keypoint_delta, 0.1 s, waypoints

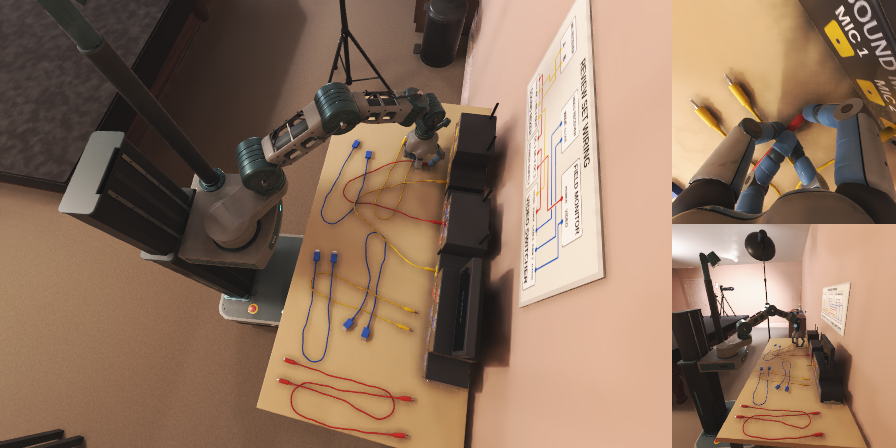R 186 1044 653, 0 100 0, -17 0 -98, 1, tips 0 -10 158, 46 0 156, 0 10 157, 8 0 142. Base. Camera 1064, -9 92 38, 100 10 0

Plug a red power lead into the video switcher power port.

R500499500500500495501501504t500506497i500500501m500492496r499500501 B500500500
